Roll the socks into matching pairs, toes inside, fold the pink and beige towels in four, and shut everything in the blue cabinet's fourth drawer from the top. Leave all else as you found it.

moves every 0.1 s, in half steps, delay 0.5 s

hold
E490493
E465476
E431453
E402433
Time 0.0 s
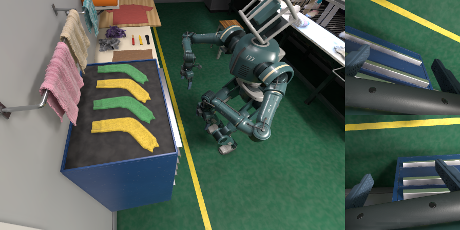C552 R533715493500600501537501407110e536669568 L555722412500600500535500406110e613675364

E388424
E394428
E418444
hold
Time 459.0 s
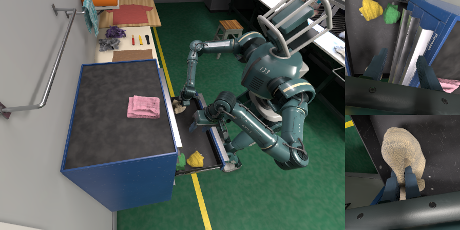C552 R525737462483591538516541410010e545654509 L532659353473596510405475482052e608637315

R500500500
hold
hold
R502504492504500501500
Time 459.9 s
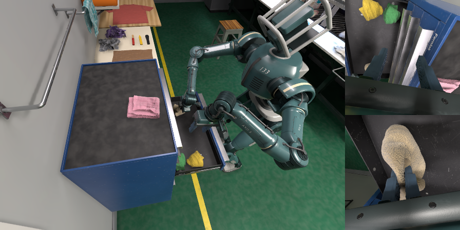C552 R526742457482588544516547413010e545658499 L532659353473596510405475482052e608637315

R502512480506500501500
R504512480508500502500
R504514480508500502500
R502516480506500501500
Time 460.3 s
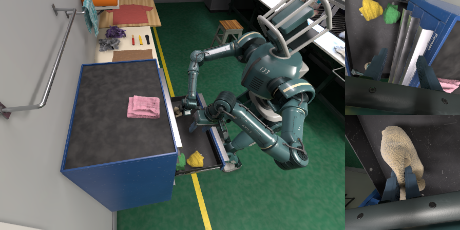C552 R527744453481586548515551415010e546661492 L532659353473596510405475482052e608637315

R504516480506500501500
R503514482506500501500
R503516482506500501500
R503516482508500502500
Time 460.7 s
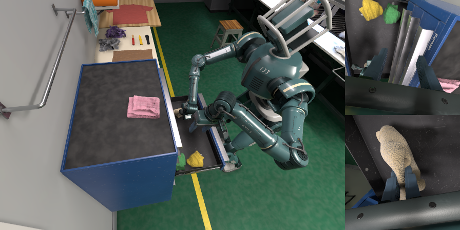C552 R527748448480583552515555418010e548664485 L532659353473596510405475482052e608637315

R503514482508498502500
R503514484506498501500
R503514486506500503500
R505512487
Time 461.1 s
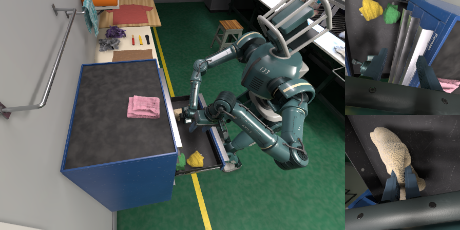C552 R528751444480581555515558420010e551668478 L532659353473596510405475482052e608637315

R505510487504500501500
R502510488
R502510488504500501500
R502510492506500501500
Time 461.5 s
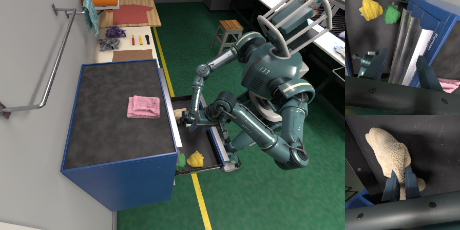C552 R529755440479578558515561423010e555671471 L532659353473596510405475482052e608637315

hold
hold
R500498500
hold
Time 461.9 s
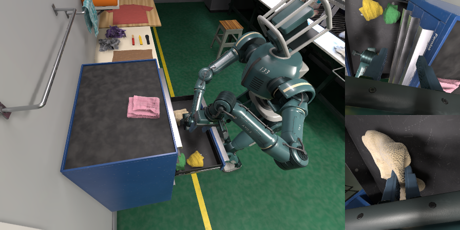C552 R529757437478577560514563424010e559674466 L532659353473596510405475482052e608637315

hold
R500500500500500500524
hold
R498498500
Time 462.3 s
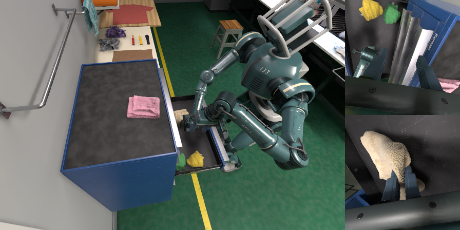C552 R530758436478576561514565425010e561676463 L532659353473596510405475482052e608637315

R500496498
R501496496
R501498496498500498500
R501498494496500497500
R502498490494500499500
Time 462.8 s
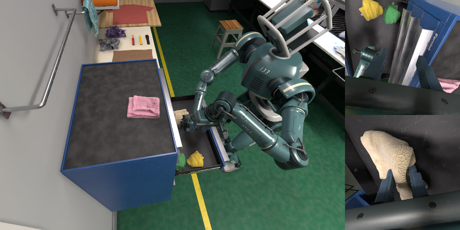C552 R530758436478576561514564425029e561676463 L532659353473596510405475482052e608637315

R503498484492500498500
R504498480492500498500
R504498478490500498500e495488495
R505496476490500498500e494488497
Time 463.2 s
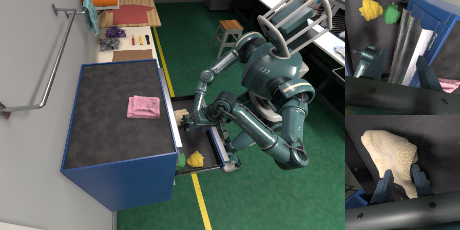C552 R530757435479577561514564424034e561675463 L532659353473596510405475482052e608637315

R503492476488500500500
R505490473486500499500
R505486476486500497500
R506480481486502497500
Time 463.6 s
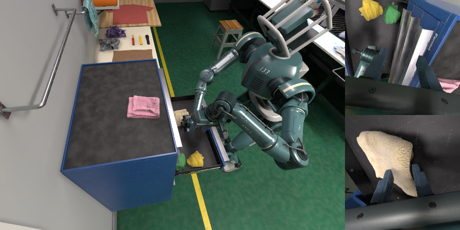C552 R530757432479580556515559421034e560675463 L532659353473596510405475482052e608637315

R504476491486502497500
R505472495488500498500
R504466499488500498500
R506458499488500498500
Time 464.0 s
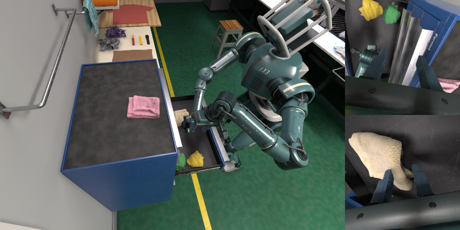C552 R532755426480585548516551416034e558672464 L532659353473596510405475482052e608637315

R506452501488500498500
R506452499488500498500e479466533
R504470501
R502490500498500500500
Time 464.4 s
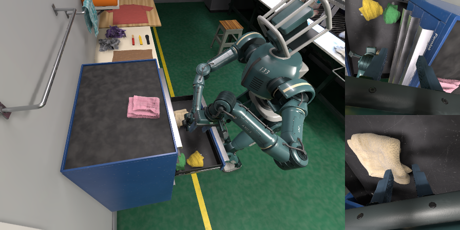C552 R532750424482589541516544411034e554668469 L532659353473596510405475482052e608637315

hold
hold
R499476518494500501486
R499452536485498501500
